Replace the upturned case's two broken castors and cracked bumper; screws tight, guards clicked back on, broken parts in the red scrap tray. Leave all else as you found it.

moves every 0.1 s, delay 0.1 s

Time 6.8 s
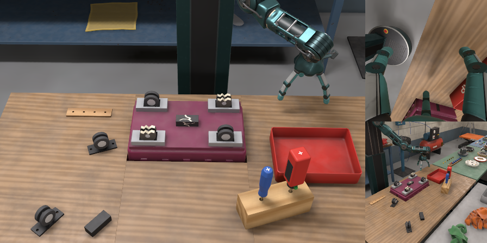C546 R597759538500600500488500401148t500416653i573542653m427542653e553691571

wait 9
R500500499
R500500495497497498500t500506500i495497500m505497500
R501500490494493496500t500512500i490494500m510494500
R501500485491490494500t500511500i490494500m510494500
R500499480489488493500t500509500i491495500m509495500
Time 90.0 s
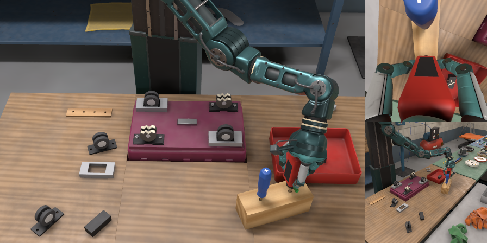C546 R572740435493600497522504597035t500469651i526515651m485508650e527683494

Rt500499499i500500499m500500499
R500497500t500499499i501500499m499501499
R500486500t500490500i507504500m487508501
R500474501t500488502i509505501m481511503
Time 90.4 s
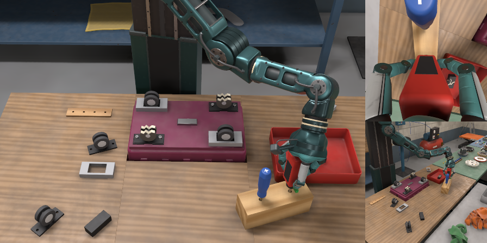C546 R572739435493600497522504597041t500466650i529517651m483510649e527683494

R499464501t500492502i507504501
R499457501t500499501i502501501
R500453500t500502501
R499454501501498500500t500502500
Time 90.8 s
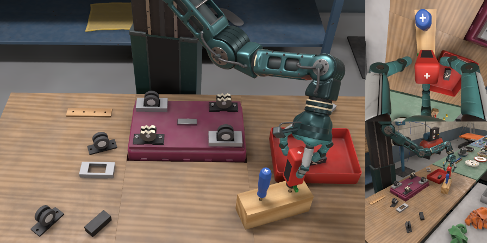C546 R572723435493600497522504597066t500457652i536521652m466520652e528682493

R496459508501494500500
R490468518501490500500
R483489532501489500500
R478510542501489500500
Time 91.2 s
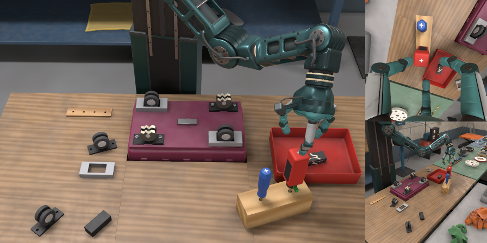C546 R569707440494600497512504599065t500458652i535520652m465520652e529681493

R476521547501489499500
R475522547501489499500
R475522547501490500500
R476521547502490500500
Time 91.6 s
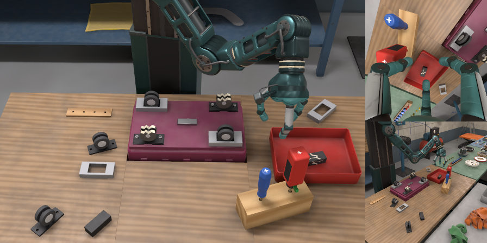C546 R559715460496600497496503600065t500459652i535520652m465520652e518697505

R476521547502489500500
R476521547501489499500
R475521547501490499500
R475521546502490500500
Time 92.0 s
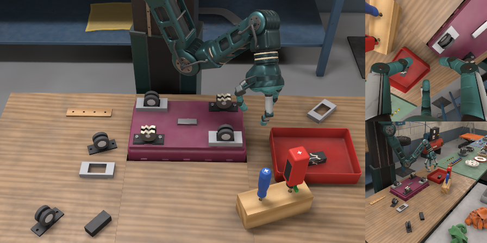C546 R549724480498600497481502598065t500459652i535520652m465520652e504709519

R476521546502489500500
R476521546501489499500
R476521546501490499500
R476521545501490500500
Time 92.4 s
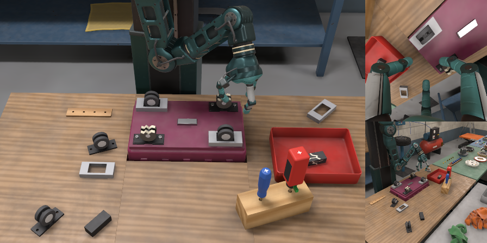C546 R538733500499600498466501594065t500459652i535520652m465520652e485715530

R479519541502491500500
R482515535502492499500
R487511526501494499500
R491508517501496500500
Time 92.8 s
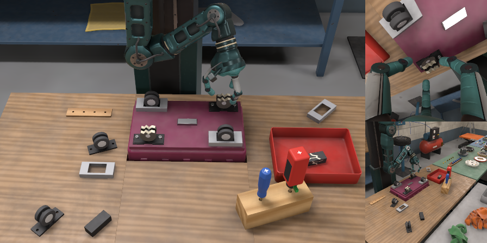C546 R530740516500600499454501589065t500459652i535520652m465520652e466716535

R496505509
hold
hold
hold
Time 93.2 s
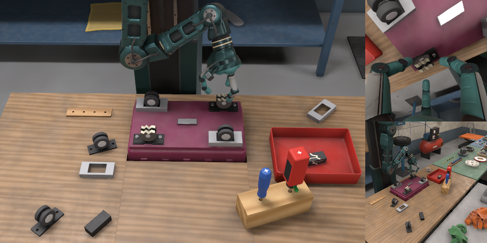C546 R528742520500600500452500588065t500459652i535520652m465520652e461715534

hold
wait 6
R501512501t500504500i496498500m504498500
R502523503
R502525502t500504500i496498500m504498500
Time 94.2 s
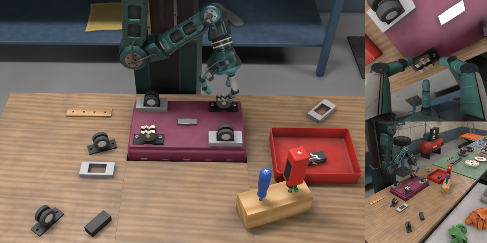C546 R529744520500600500452500588063t500459652i535520652m466520652e461715534

R501521501t500504500i496498500m504498500
R500513500t500504500i496498500m504498500
Rt500504500i496498500m504498500
Rt500504500i496498500m504498500
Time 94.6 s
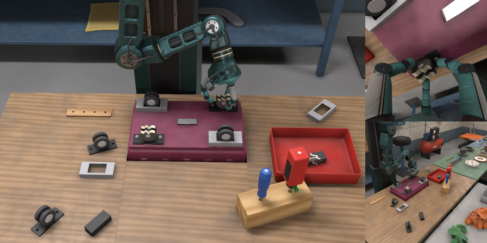C546 R529753520500600500452500588052t500465652i530517652m471517652e458715534

Rt500504500i496498500m504498500
Rt500504500i496498500m504498500
Rt500504500i496498500m504498500
Rt500504500i496498500m504498500
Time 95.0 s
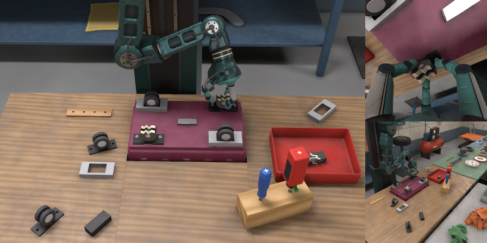C546 R529753520500600500452500588042t500470652i525515652m475514652e458714534

Rt500504500i496498500m504498500
Rt500504500i496498500m504498500
Rt500499500i499500500m501500500
Rt500511496i485491493m515491493
Rt500523489i472484482m528484482
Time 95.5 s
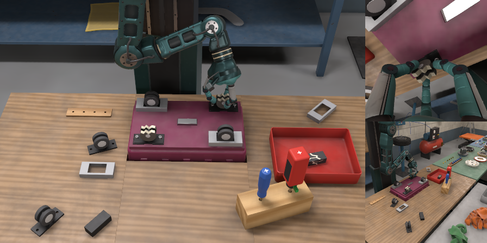C546 R529753520500600500452500588034t500474653i522513653m478512653e458714534

Rt500531483i465480473m536479472
Ri467481475
R500496500t500528484i468482477
R500492500
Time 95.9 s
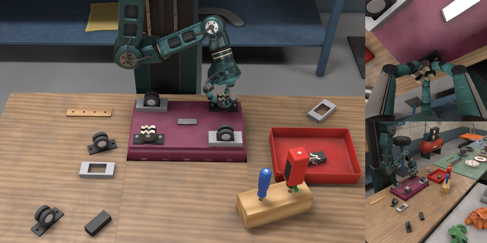C546 R529753520500600500452500588027t500477651i517510650m480511651e458714534

R501490500
R500491500
R500494500
Ri470483478m535479473
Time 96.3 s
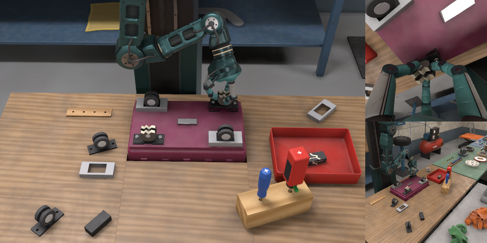C546 R529749520500600500452500588027t500477651i517510650m480511651e459715534

hold
hold
R508496500500498499500
R518492501500497499500i470483479m535478473
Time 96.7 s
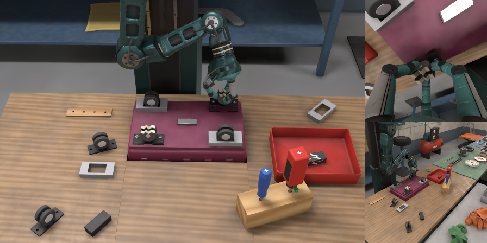C546 R529748520500600500452500588027t500477651i517510650m480511651e459715534

R531493501500495499500m535478473
R543497501500494499500m535478473
R549502501500493499500m535478473
R549506502500492499500m535478473
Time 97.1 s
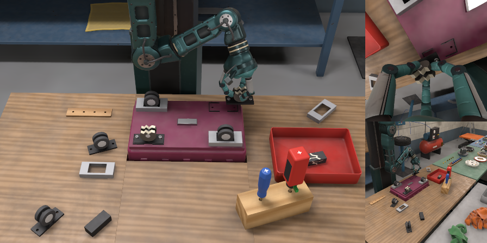C546 R544746521501600500445501584027t500477651i517510650m480511651e471716534

R546512502500492498500m534478473
R544518501500492498500i471483479m534478473
R542523501500492498500m534477473
R540525501499493498500m534477473
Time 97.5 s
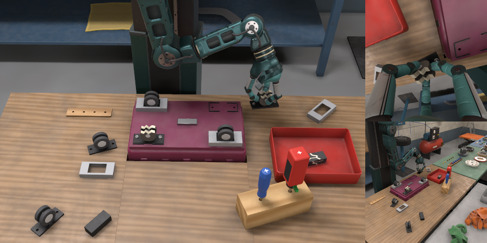C546 R563753521502600500436501577027t500477651i517510650m480511651e486715534

R532526501499495498500m534477473
R523525501500496498500m534477473
R511521501m534477473
R503515500m534477473
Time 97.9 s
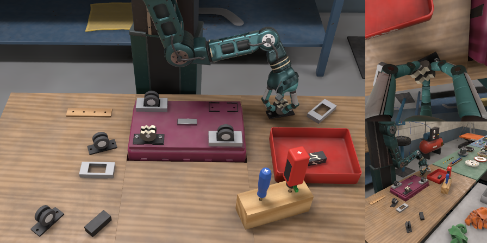C546 R576763522504600500430503572027t500477651i517510650m480511651e495713534

R499508500t499528484m534477473
Rt499528484i471484480m534477473
Rt499528484i471484480m534476473
Rt499528484i471484480m534476472
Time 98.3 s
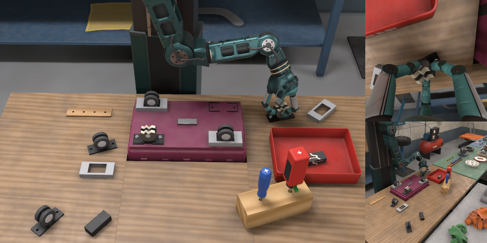C546 R576766522505600500430503572027t500477651i517510650m480511651e495713534

Rt499522489i477487486m527481481
R500500500500499500500t500508497i492495496m510493495
Rt500499500i501500500m500500501
Rt500499500m499500500
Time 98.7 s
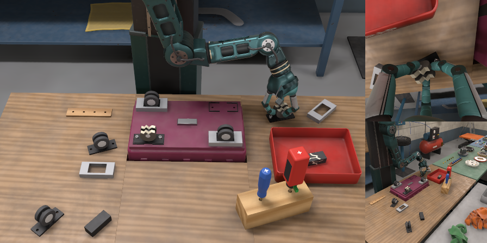C546 R576766522505600500430503571028t500476651i517510650m480512652e495713534

Rt500499500i501501500m499501500
Rt500499499i501501499m499501499
R500498500t500495500i507504501m495503500
R500487500t500487500i514508501m488507500
R498476499500501500500t500488501i512507502
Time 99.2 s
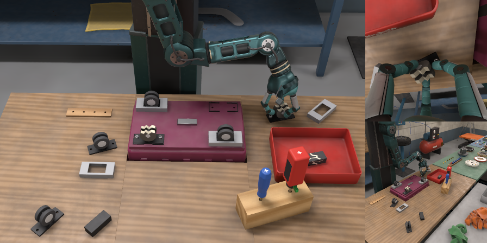C546 R576765522505600500430503571039t500470651i522513651m475514652e495713534

R487472493500506500500t500494501m493504500
R475474486500511501500
R464478479500516501500i502501500
R459480476501518500500
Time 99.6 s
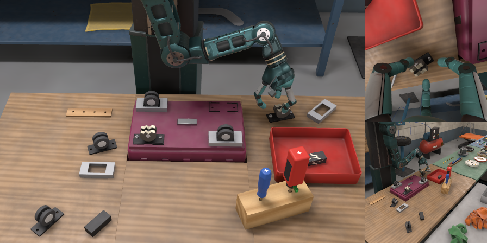C546 R569754518505600500438503578059t500462652i532518652m467519652e493714534

R457481475501519500500
R456481474500519501500
R456481474500519501500
R456482474500519501500
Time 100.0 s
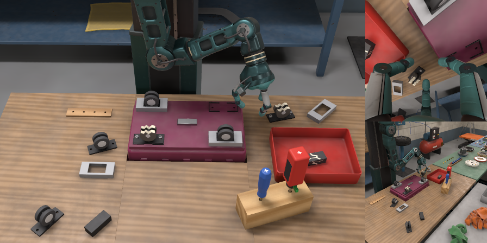C546 R551746507505600500462502592060t500462653i533519652m467519652e483715533

R455485473500518501500
R454489473500516502500
R458494476500517501500
R462498478500518501500
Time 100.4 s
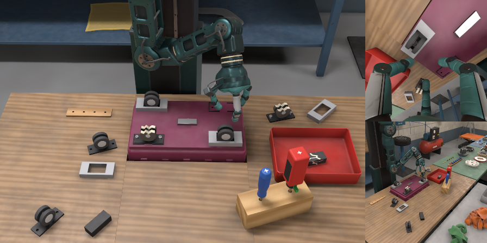C546 R532740496504600499486501599060t500462653i533519652m467519652e474716534

R461502477500519501500
R459504475500519501500
R456505474500519501500
R454506473500519501500
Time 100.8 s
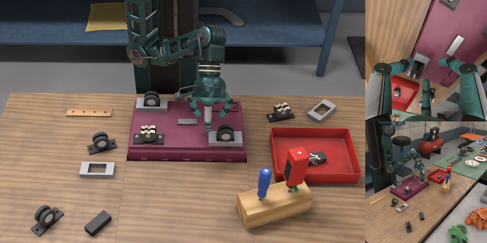C546 R515741486504600499514500599060t500462653i533519652m467519652e469716537

R453506473500519501500
R456506475500518501500
R473504484499511501500
R491501494499504501500
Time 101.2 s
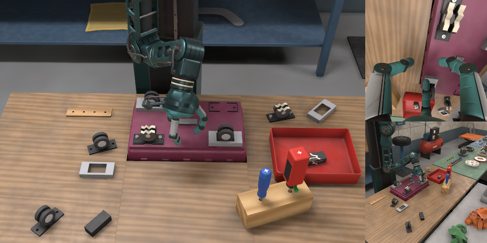C546 R496743476503600499540499592060t500462653i533519652m467519652e468715541

hold
R501500499
R497501497500501500500
R481503488500508500500
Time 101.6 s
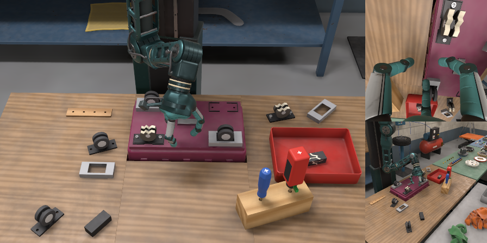C546 R495743475503600498541500591060t500462653i533519652m467519652e468715541

R464505479500515500500
R455506474501518501500
R453506473501519501500
R453505472500519501500
